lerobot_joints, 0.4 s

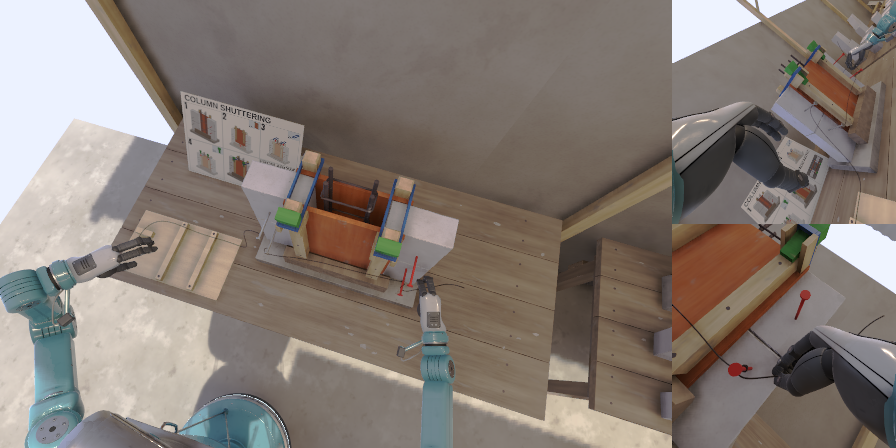R joints 122 75 -116 82 -123 -18 -144, 726 -449 217, 77 22 -60, 57 19 80, 0, tips 12 42 123, 21 51 125, 4 54 124. L joints 75 44 0 122 78 -87 2, 556 236 363, 50 -28 -82, -57 61 -56, 66, tips 15 -6 125, 21 -87 126, 4 -87 126. Torso joints 97. Base. Camera 459 -261 1203, 35 8 -93, 29 -96 2
{"right_j1.pos": 121.8, "right_j2.pos": 74.6, "right_j3.pos": -116.1, "right_j4.pos": 81.7, "right_j5.pos": -123.1, "right_j6.pos": -18.1, "right_j7.pos": -144.1, "right_grip.pos": 0, "right_thumb_x.pos": 12.4, "right_thumb_y.pos": 41.9, "right_thumb_z.pos": 122.7, "right_index_x.pos": 21.2, "right_index_y.pos": 50.8, "right_index_z.pos": 124.5, "right_middle_x.pos": 4.1, "right_middle_y.pos": 54.3, "right_middle_z.pos": 124.5, "left_j1.pos": 75.3, "left_j2.pos": 44.5, "left_j3.pos": 0.1, "left_j4.pos": 122.2, "left_j5.pos": 77.6, "left_j6.pos": -86.7, "left_j7.pos": 1.9, "left_grip.pos": 69, "left_thumb_x.pos": 15.4, "left_thumb_y.pos": -6.1, "left_thumb_z.pos": 124.6, "left_index_x.pos": 21.2, "left_index_y.pos": -87.1, "left_index_z.pos": 125.8, "left_middle_x.pos": 4.5, "left_middle_y.pos": -86.9, "left_middle_z.pos": 125.6, "t1.pos": 97.2, "forward.pos": 0.0, "left.pos": 0.0, "turn_left.pos": 0.0}

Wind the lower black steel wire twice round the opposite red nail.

{"right_j1.pos": 121.6, "right_j2.pos": 77.7, "right_j3.pos": -117.4, "right_j4.pos": 82.1, "right_j5.pos": -125.6, "right_j6.pos": -26.4, "right_j7.pos": -140.7, "right_grip.pos": 28, "right_thumb_x.pos": 15.8, "right_thumb_y.pos": 23.6, "right_thumb_z.pos": 124.8, "right_index_x.pos": 21.0, "right_index_y.pos": 65.7, "right_index_z.pos": 125.9, "right_middle_x.pos": 4.1, "right_middle_y.pos": 65.3, "right_middle_z.pos": 125.5, "left_j1.pos": 75.4, "left_j2.pos": 44.5, "left_j3.pos": 0.1, "left_j4.pos": 122.2, "left_j5.pos": 77.6, "left_j6.pos": -86.7, "left_j7.pos": 2.0, "left_grip.pos": 69, "left_thumb_x.pos": 15.0, "left_thumb_y.pos": -5.4, "left_thumb_z.pos": 124.6, "left_index_x.pos": 21.2, "left_index_y.pos": -87.4, "left_index_z.pos": 125.7, "left_middle_x.pos": 4.6, "left_middle_y.pos": -87.0, "left_middle_z.pos": 125.6, "t1.pos": 97.2, "forward.pos": 0.0, "left.pos": 0.0, "turn_left.pos": 0.0}
